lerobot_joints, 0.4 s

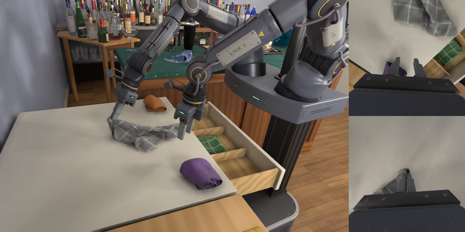R joints -4 72 7 60 -55 28 37, 724 -91 867, 50 5 -87, 11 -99 0, 2. L joints 8 53 18 90 -43 42 -23, 537 133 889, 8 -13 -99, -84 -54 1, 37. Torso joints 585. Base. Camera 837 680 1301, -37 -79 -49, -91 41 4
{"right_j1.pos": -3.5, "right_j2.pos": 72.0, "right_j3.pos": 7.0, "right_j4.pos": 60.0, "right_j5.pos": -54.8, "right_j6.pos": 28.3, "right_j7.pos": 37.3, "right_grip.pos": 2, "left_j1.pos": 8.2, "left_j2.pos": 53.2, "left_j3.pos": 17.6, "left_j4.pos": 90.3, "left_j5.pos": -42.6, "left_j6.pos": 41.9, "left_j7.pos": -22.7, "left_grip.pos": 33, "t1.pos": 584.5, "forward.pos": 0.0, "left.pos": 0.0, "turn_left.pos": 0.0}

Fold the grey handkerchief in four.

{"right_j1.pos": 5.6, "right_j2.pos": 70.5, "right_j3.pos": 17.5, "right_j4.pos": 61.4, "right_j5.pos": -53.4, "right_j6.pos": 28.7, "right_j7.pos": 15.3, "right_grip.pos": 4, "left_j1.pos": 5.5, "left_j2.pos": 61.6, "left_j3.pos": 20.0, "left_j4.pos": 78.3, "left_j5.pos": -42.6, "left_j6.pos": 46.4, "left_j7.pos": -29.8, "left_grip.pos": 33, "t1.pos": 584.5, "forward.pos": -0.1, "left.pos": 0.0, "turn_left.pos": 0.0}
